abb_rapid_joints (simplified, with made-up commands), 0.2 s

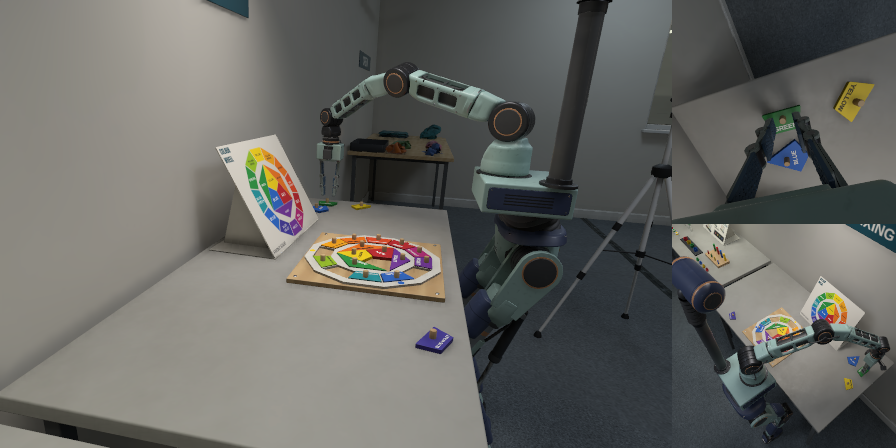R joints 21 68 -19 52 20 62 54, 612 -328 58, 0 0 -100, -100 3 0, 32. Torso joints 376. Base. Camera 259 1293 427, 18 -94 -29, -98 -20 4
MoveAbsJ [21.3,68.3,-18.8,52.2,19.8,61.9,53.8], v10, fine, tool0;
g_MoveTo 31.6;
Set_torso [376.1];
Set_base [0.0,0.0,0.0];

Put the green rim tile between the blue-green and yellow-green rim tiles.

MoveAbsJ [21.2,69.8,-18.5,51.4,19.9,61.1,53.8], v80, fine, tool0;
Set_base [0.0,0.1,0.0];
